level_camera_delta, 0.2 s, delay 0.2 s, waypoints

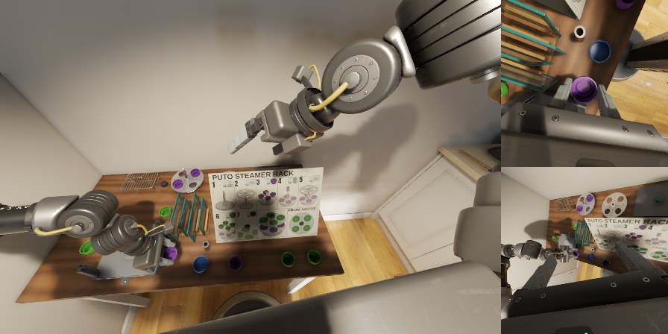R 16 235 273, -56 77 29, 80 42 42, 110. L -272 610 169, 25 97 6, 20 1 -98, 46. Base. Camera 1536, 0 73 68, 100 0 0

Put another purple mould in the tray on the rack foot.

R500500500 L490440570500477500499
